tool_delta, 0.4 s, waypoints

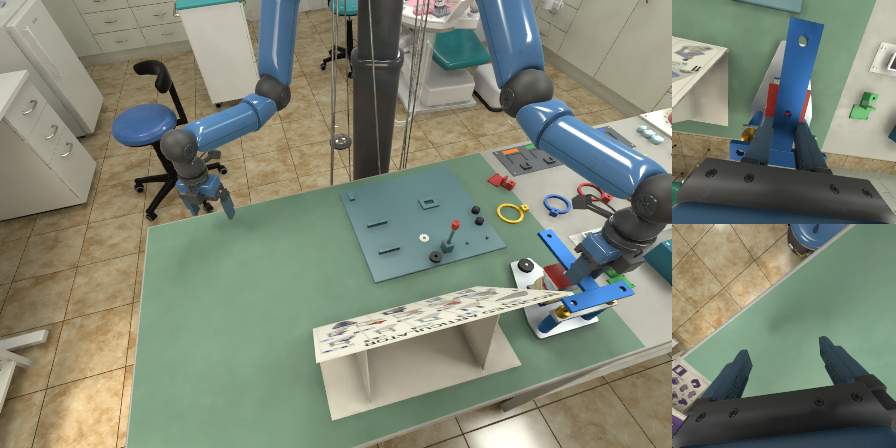R -366 675 586, 0 100 0, 99 0 -15, 94. L 477 607 334, 0 100 0, 97 0 25, 31. Base. Camera 761, -3 79 62, 100 4 0

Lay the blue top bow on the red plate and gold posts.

R500500500 L499500507500500500491 B500500500
